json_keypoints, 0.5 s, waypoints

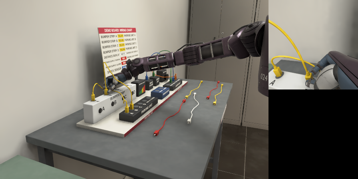R 592 -451 118, 39 66 -64, 86 -51 -1, 1, tips 12 29 104, 14 48 106, 5 38 53, -9 36 47, -19 35 43. Base. Camera 530 568 396, -6 -96 -26, -100 7 -1
{"arm": {"points": [545.4, -531.1, 194.5, 582.9, -446.1, 117.8, 600.9, -456.7, 117.6], "thumb": [12.5, 29.5, 103.9], "index": [14.1, 47.8, 106.0], "middle": [5.5, 38.1, 53.1], "ring": [-8.9, 36.2, 46.6], "little": [-18.7, 35.0, 43.0]}, "base": [0.0, 0.0, 0.000]}

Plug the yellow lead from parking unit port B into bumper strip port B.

{"arm": {"points": [545.4, -530.3, 196.0, 582.8, -445.8, 118.8, 600.0, -456.0, 118.6], "thumb": [14.7, 46.8, 96.8], "index": [17.1, 29.2, 97.1], "middle": [5.5, 38.1, 55.1], "ring": [-8.9, 36.2, 49.6], "little": [-17.7, 34.0, 46.0]}, "base": [-0.3, -0.9, 0.000]}
